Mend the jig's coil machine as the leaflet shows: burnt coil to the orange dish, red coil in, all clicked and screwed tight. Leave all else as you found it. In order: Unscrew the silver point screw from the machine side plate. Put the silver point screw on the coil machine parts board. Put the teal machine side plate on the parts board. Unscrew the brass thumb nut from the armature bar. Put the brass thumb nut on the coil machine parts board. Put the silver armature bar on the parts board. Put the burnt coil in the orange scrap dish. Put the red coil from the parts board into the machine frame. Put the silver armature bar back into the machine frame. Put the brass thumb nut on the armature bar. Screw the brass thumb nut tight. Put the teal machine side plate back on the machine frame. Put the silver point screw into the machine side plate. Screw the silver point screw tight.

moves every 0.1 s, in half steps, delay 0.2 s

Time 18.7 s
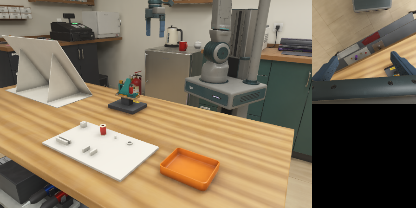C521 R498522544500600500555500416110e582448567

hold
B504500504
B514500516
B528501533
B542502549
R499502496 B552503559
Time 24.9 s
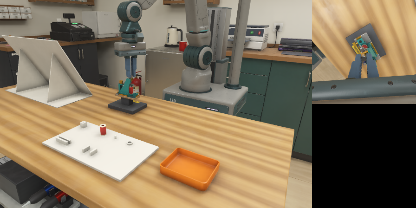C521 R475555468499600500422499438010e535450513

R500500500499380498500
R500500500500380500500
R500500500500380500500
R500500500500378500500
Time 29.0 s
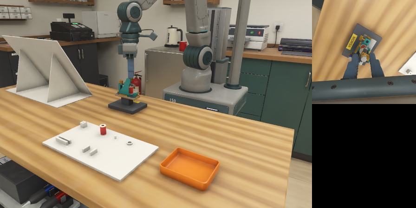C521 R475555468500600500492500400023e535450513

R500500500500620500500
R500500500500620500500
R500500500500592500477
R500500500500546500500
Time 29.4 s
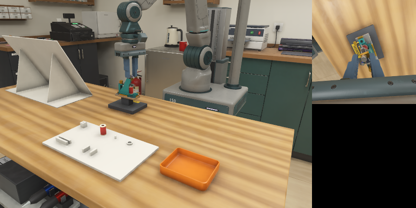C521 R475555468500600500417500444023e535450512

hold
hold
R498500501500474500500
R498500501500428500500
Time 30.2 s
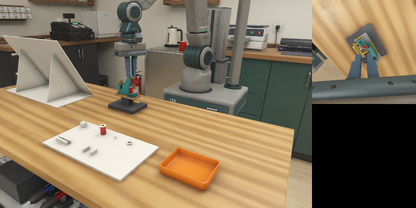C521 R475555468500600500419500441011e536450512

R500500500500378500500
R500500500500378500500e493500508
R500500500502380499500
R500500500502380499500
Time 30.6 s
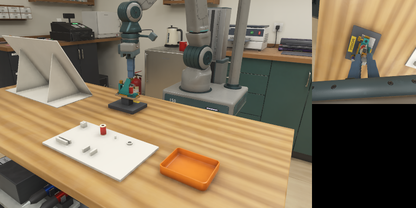C521 R475555468499600500495500400011e535450513

R500500500500378500500
R500500500500378500500
R500500500502380499500
R500500500502380499500
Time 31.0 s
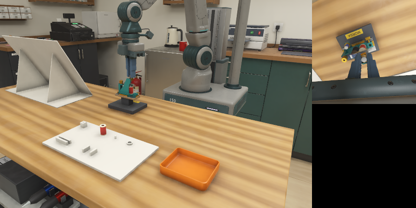C521 R475555468500600499582500442011e535449514

R500500500500380500500
R500500500500378500500
R499500498500378500500
R501500497500380500500
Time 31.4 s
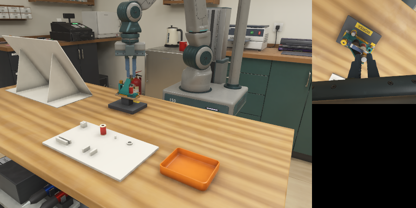C521 R475555468500600500599500516011e534450514

R502500499500380500500
R502500499500380500500
R502500499500408500500
R502500499500454500500
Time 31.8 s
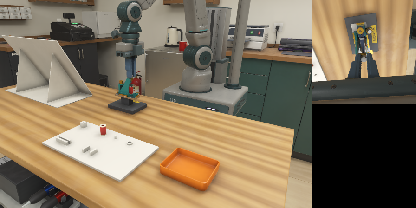C521 R475555468500600500539500592011e534450515

hold
hold
R502500499499500498512
hold
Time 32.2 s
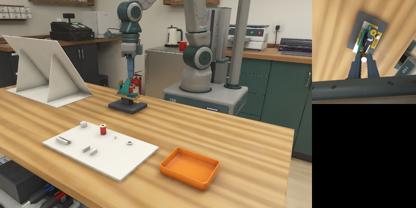C521 R475555468499600500509500600011e534450515

hold
hold
R498500501500510500500
R498500501500550500500
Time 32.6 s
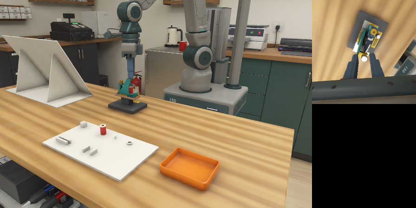C521 R476555467500600500508500600023e534450515

R500500500500592500500
R500500500501614502500
R500500500501620502500
R500500500500622500500
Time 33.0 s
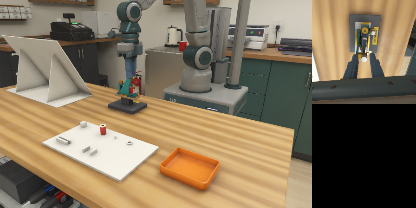C521 R475555467500600500552500586023e534450515

R500500500500622500500
R500500500500620500500
R500500500500620500500
R500500500500620500500
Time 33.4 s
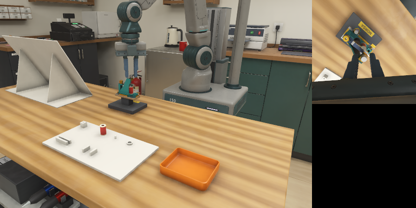C521 R475555468500600500599500513023e534450514

R500500500500622500500
R500500500500622500500
R500500500500620500500
R500500500500620500500
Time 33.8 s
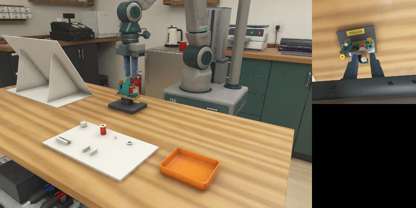C521 R475555467500600500572500431023e534450514

R500500500500620500500
R500500500500622500500
R500500500500622500500
R500500500500620500500
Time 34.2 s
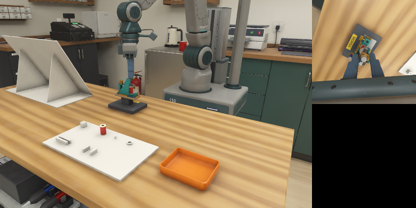C521 R475555468500600500492500400023e535450513

R500500500500620500500
R500500500500620500500
R500500500500612500477
R500500500500570500500
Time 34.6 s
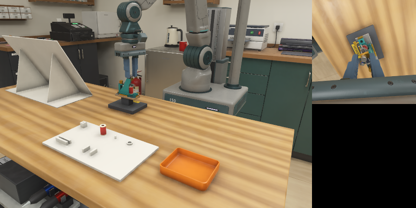C521 R475555467500600500412500453023e535450513

hold
R500500500500504500500
R500500500501492502500
R500500500500450500500
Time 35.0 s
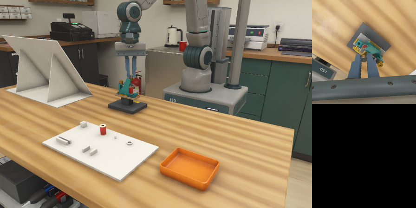C521 R475555467500600500402500483011e535450512

R500500500500406500500
R500500500500386500500
R500500500500382500500
R500500500500380500500
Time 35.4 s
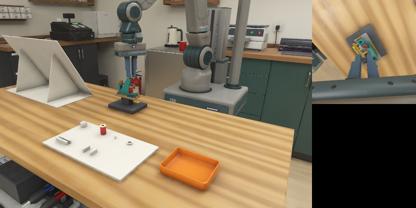C521 R475555467500600500419500441011e535450513

R500500500500378500500
R500500500500378500500
R500500500500380500500
R500500500500380500500
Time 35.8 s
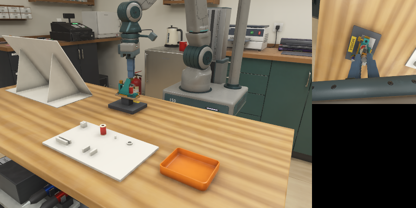C521 R475555468500600500495500400011e535450513

R500500500500378500500
R500500500500378500500
R499500498500380500500
R499500498500380500500
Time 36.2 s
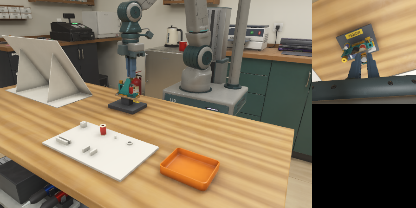C521 R475555468500600500582500442011e535450514

R499500498500378500500
R500500500500378500500
R500500500500378500500e495500509
R500500500500380500500
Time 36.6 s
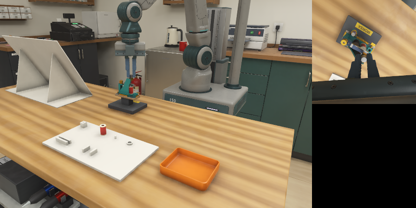C521 R475555468500600500599500517011e535450514

R500500500499380498500
R502500499500380500500
R502500499500388500500
R502500499500430500500
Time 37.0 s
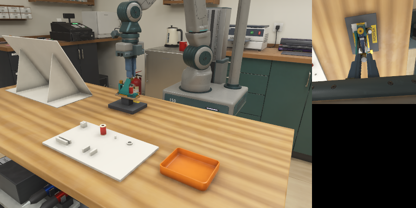C521 R475555468500600500549500587011e534450515

R502500499502474499500
hold
hold
R500500500500502500512
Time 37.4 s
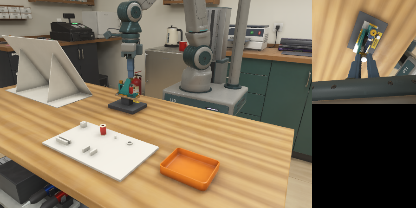C521 R475555468499600500508500600011e534450515

hold
hold
hold
R500500500500508500500
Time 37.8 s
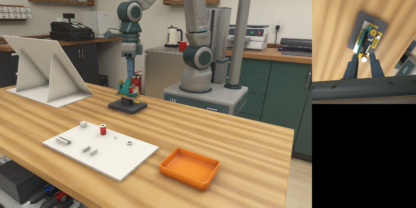C521 R475555467499600500509500600023e534450515

R500500500500548500500
R500500500500592500500
R500500500500614500500
R500500500500620500500
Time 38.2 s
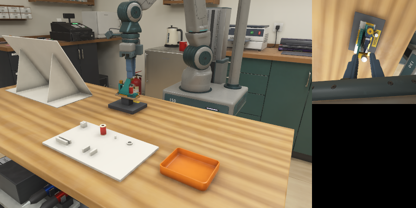C521 R475555467499600500532500595023e534450515

R500500500500622500500
R500500500500622500500
R500500500500620500500
R500500500500620500500
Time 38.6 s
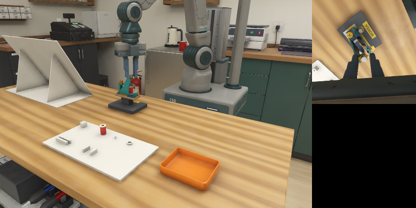C521 R475555467500600500594500535023e534450514

R500500500500622500500
R500500500500622500500
R500500500500620500500
R500500500500620500500
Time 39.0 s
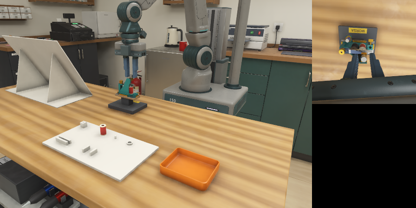C521 R475555467500600500580500439023e534450514

R500500500500620500500
R500500500500622500500
R500500500500622500500
R500500500500620500500
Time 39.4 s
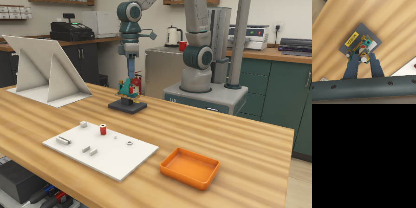C521 R475555467500600500514500401023e535450513

R500500500500620500500
R500500500500620500500
R500500500500620500500
R500500500501612502477
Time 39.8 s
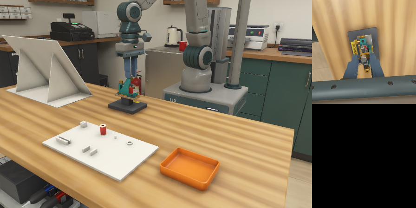C521 R475555467500600500432500427023e535450513

R500500500501570502500
R500498500500526500500
hold
R500500500500492500500
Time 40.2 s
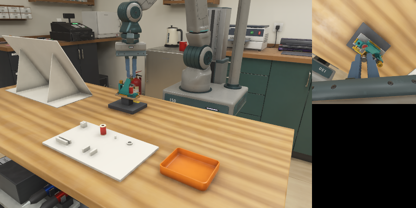C521 R475555467499600500402499482010e536450512

R500500500500450500500
R500500500500406500500
R500500500500384500500
R500500500500380500500
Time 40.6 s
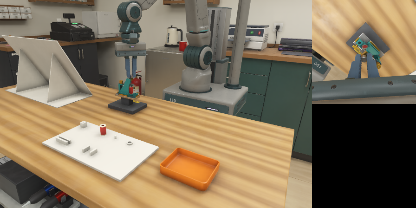C521 R475555467500600500408500460011e535450512

R500500500500380500500
R500500500500380500500
R500500500500380500500
R500500500502378499500
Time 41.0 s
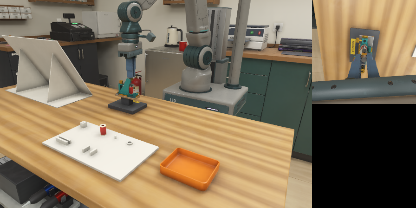C521 R475555468499600500473500404011e535450513

R500500500502378499500
R500500500499380498500
R499500498500380500500
R499500498500378500500
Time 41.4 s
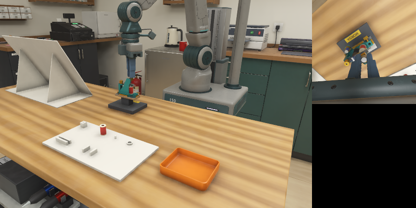C521 R475555468500600500567500426011e535450514

R499500498500378500500
R499500498500380500500
R499500498500380500500
R500500500500378500500
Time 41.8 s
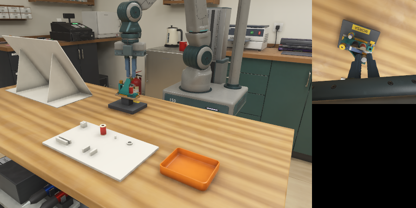C521 R475555468500600500600500494011e535450514

R500500500500378500500
R500500500500380500500
R500500500502380499500
R500500500502388499500e493502508
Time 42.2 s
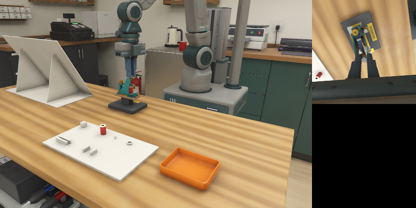C521 R475555468500600500567501574011e534450514

R500500500500430500500
R500500500500474500500
hold
hold
